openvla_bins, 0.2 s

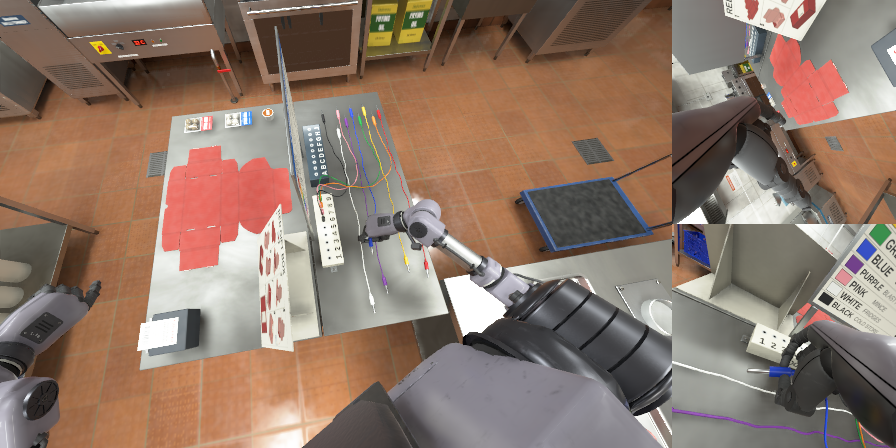R 116 59 783, -16 44 88, -98 -13 -12, 1, tips 14 35 108, 22 56 109, 5 45 63, -12 42 56, -28 39 52. L -573 160 464, -77 -19 60, -59 57 -57, 71, tips 15 12 123, 26 -104 124, 5 -44 74, -11 -40 66, -27 -37 59. Base. Head -34 69. Camera 843, 0 -36 -93

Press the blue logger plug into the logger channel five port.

105 114 123 162 110 121 1 128 130 127 128 126 126 128 128 128 128 129 127 128 128 128 128 128 128 128 128 128 190 128 128 128 128 128 128 128 128 128 128 128 128 128 128 128 128 128 128 128 128
